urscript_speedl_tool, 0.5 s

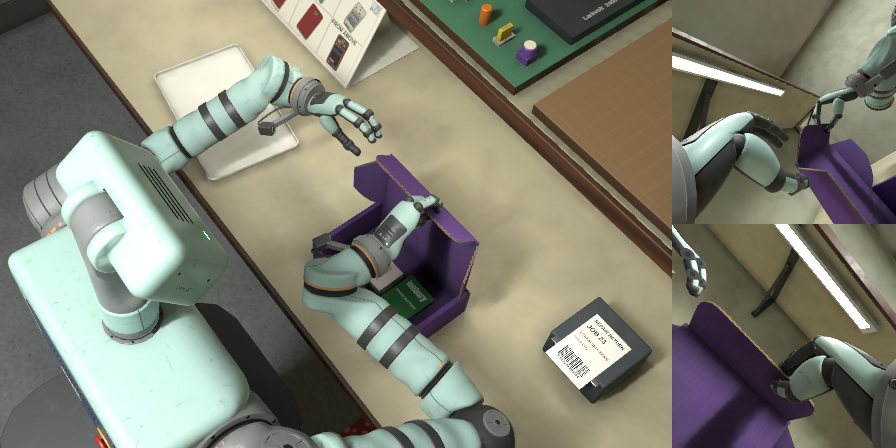R 140 1066 676, 64 57 51, 45 -82 36, 2, tips 13 32 103, 17 47 106, 7 47 106. L 44 1088 823, 66 45 -60, -40 89 22, 51, tips 13 -8 104, 18 -71 105, 3 -71 105. Base. Camera 1312, 0 85 52, 100 0 0

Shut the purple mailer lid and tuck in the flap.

speedl(in_tool([-0.012, 0.022, -0.061, 0.62, 0.00, -0.33]), a=5) # right
rq_move(102) # right
set_thumb([0.000, -0.048, 0.002]) # right
set_index([0.001, 0.046, -0.001]) # right
set_middle([-0.005, 0.042, -0.002]) # right
speedl(in_tool([-0.007, -0.003, 0.002, 0.00, 0.00, 0.00]), a=5) # left
rq_move(95) # left
set_thumb([0.000, 0.000, 0.000]) # left
set_index([0.000, 0.000, 0.000]) # left
set_middle([0.000, 0.000, 0.000]) # left
set_base([0.000, 0.000, 0.000])
